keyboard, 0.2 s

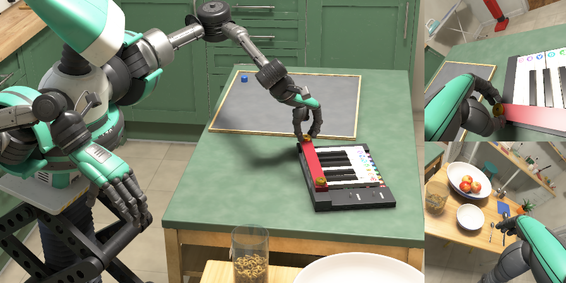R -207 697 1098, 1 100 0, 89 -1 -45, 96, tips 15 -12 123, 21 106 124, 4 106 125, -13 107 122, -28 104 102. L 211 848 1660, 1 100 -2, -81 0 -59, 25, tips 15 -27 125, 24 -66 126, 6 -67 125, -10 -40 66, -22 -39 59. Base. Camera 915, -2 46 89, 100 4 0

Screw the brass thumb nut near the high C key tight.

L> q13 x19 thumb 0 -1 0 index 0 2 0 middle 0 2 0
